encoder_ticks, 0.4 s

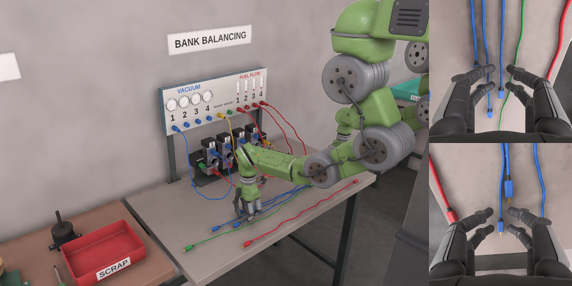R joints 24 -27 71 36 29 -96 10, 407 -344 806, -1 0 -100, 100 -9 -1, 23, tips 18 -19 147, 18 20 147, -18 20 147, -18 -20 147. L joints 4 -33 69 45 30 -98 24, 413 220 807, 0 0 -100, -100 3 0, 18, tips 18 17 147, 18 -17 146, -18 -17 146, -18 17 147. Torso joints 809. Base. Camera -326 889 1590, 73 -52 -43, -59 -81 -3
2322,1740,2854,2454,2376,961,2163,23,18,-19,147,18,20,147,-18,20,147,-18,-20,147,2092,1671,2837,2562,2384,938,2324,18,18,17,147,18,-17,146,-18,-17,146,-18,17,147,809,0,0,2048

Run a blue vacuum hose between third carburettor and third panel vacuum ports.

2320,1750,2833,2449,2362,987,2166,9,18,-11,147,18,12,147,-18,12,147,-18,-12,147,2115,1685,2814,2554,2375,960,2294,18,18,16,147,18,-16,147,-18,-16,147,-18,16,147,809,0,0,2048
